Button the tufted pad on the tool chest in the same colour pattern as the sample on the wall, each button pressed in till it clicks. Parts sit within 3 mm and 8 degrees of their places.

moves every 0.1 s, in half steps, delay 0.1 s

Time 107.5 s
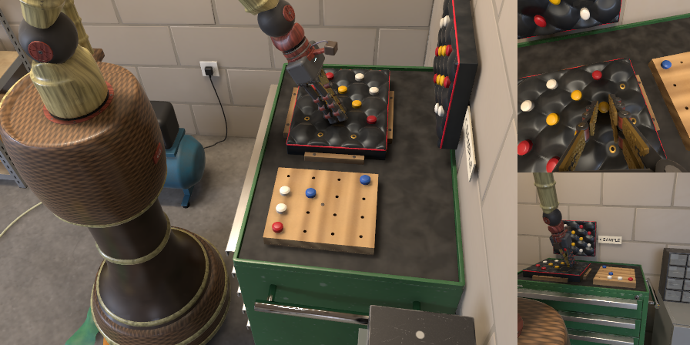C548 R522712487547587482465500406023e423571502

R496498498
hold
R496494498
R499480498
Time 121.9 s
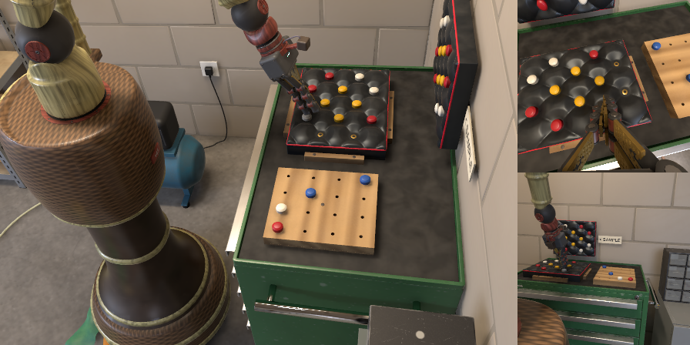C548 R505710491544588483465499406000e415566503

R490466469502508499500
R479460439500514497500
R465470409500520497500
R465476394500524497500
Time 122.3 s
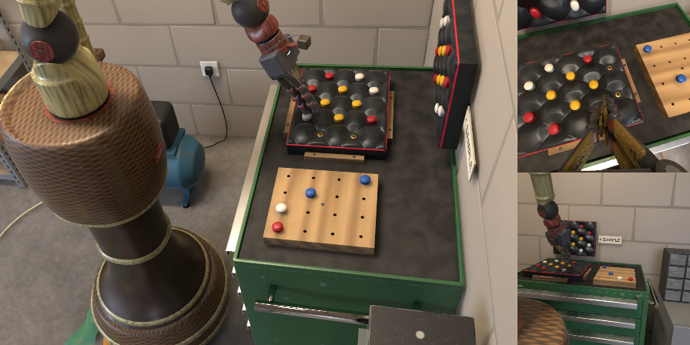C548 R504706485543588481460500408000e411561501

R467486387499526498500
R471496386497528500500
R471500388497528500500
R471496388497528500500
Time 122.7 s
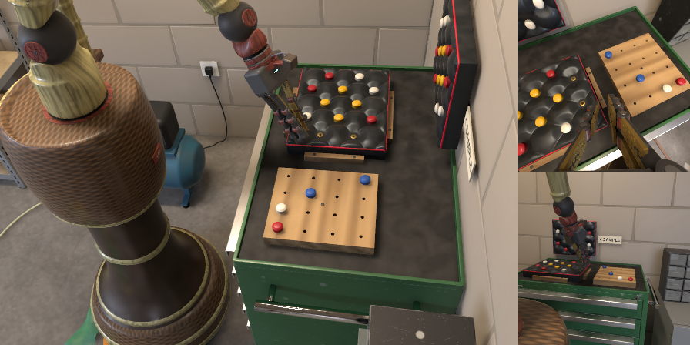C548 R496703459539588472442500419027e407560492

R467496387497528500500
R465500385499528498500
R467506387499528498500
R469510390497528500500
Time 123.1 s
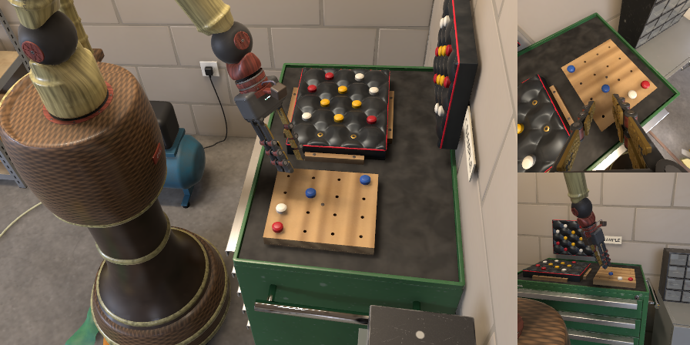C548 R490703439534587466429500430036e406561486

R470514394497528500500
R474514401497526500500
R477514420497522500500
R483508443497518500500
